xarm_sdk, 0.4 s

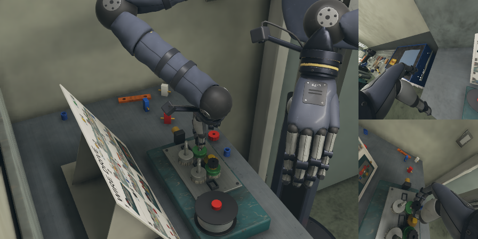R 228 -292 993, 0 -1 -100, -95 -31 0, 20, tips 15 29 124, 24 64 126, 6 64 125, -10 43 56, -22 42 51. L 503 -78 1239, 0 0 -100, -100 0 0, 96, tips 15 12 123, 21 -106 124, 4 -106 125, -13 -107 122, -28 -104 102. Camera 1074 -126 1739, -76 -20 -62, -26 97 0
right.set_servo_cartesian([228.0, -292.1, 993.0, 179.9, -0.3, -71.7])
right.set_gripper_position(176)
right.move_thumb(15.1, 29.1, 124.1)
right.move_index(23.9, 63.9, 125.8)
right.move_middle(5.7, 64.1, 124.7)
right.move_ring(-10.1, 43.1, 55.8)
right.move_little(-21.9, 41.8, 50.7)
left.set_servo_cartesian([502.9, -77.8, 1238.6, 180.0, 0.0, -90.0])
left.set_gripper_position(850)
left.move_thumb(15.0, 12.0, 123.1)
left.move_index(21.1, -105.6, 124.2)
left.move_middle(4.0, -106.2, 125.3)
left.move_ring(-12.6, -106.9, 121.5)
left.move_little(-28.2, -104.4, 102.2)

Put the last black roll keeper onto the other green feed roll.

right.set_servo_cartesian([227.9, -293.5, 982.6, 179.8, -0.3, -71.7])
right.set_gripper_position(47)
right.move_thumb(17.1, 45.8, 119.1)
right.move_index(22.4, 54.7, 123.2)
right.move_middle(5.6, 57.2, 122.1)
right.move_ring(-10.2, 43.4, 55.7)
right.move_little(-21.5, 41.8, 50.7)
left.set_servo_cartesian([502.8, -77.9, 1238.7, 180.0, 0.0, -90.0])
